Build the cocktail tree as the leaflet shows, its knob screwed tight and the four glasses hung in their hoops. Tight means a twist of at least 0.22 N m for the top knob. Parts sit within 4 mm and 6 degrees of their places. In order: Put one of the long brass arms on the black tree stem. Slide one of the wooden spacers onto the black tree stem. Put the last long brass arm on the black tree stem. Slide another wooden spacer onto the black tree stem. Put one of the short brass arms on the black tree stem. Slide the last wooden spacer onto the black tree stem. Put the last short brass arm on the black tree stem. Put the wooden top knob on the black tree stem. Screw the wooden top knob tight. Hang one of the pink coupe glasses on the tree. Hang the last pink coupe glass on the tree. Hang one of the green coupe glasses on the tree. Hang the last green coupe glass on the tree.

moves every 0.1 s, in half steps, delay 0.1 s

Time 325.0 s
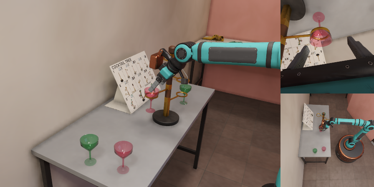C525 R524614516453583530446500416100

R456520372495480491500
R452528371496478493500
R451534370496476493500
R454536371496474491500
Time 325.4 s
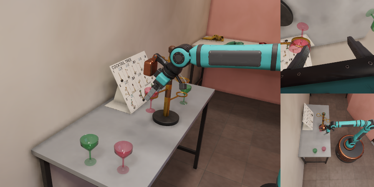C525 R517616496454586523456501410100

R453538372494472492500
R454540372494472492500
R451542373495476491500
R451542373496480493500
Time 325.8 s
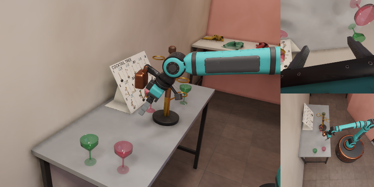C525 R509623475456588515469501405100

R451544379496484493500
R452544384497486495500
R456544401499484494500
R460544421499482496500
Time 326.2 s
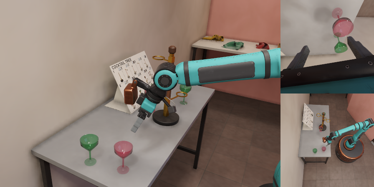C525 R501630456459590510479501402100

R470542449498482498500
R477540471498484498500
R486528488
hold
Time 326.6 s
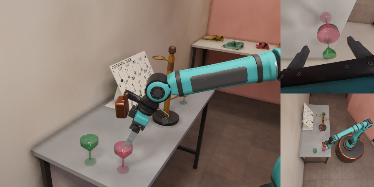C525 R495637445460591505488501401100

hold
hold
hold
R492518503
R484538504498500502500
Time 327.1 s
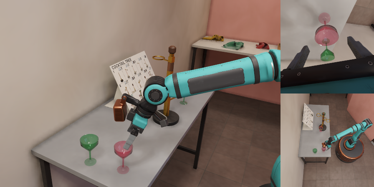C525 R494639445460592504490500400100

R476556504
R476558504
R480548502
R486538501
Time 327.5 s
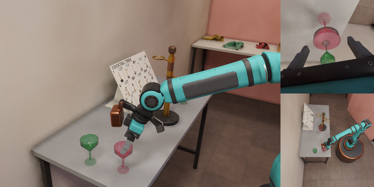C525 R491647445459591503490500400100

R492520501
R498508500
hold
hold
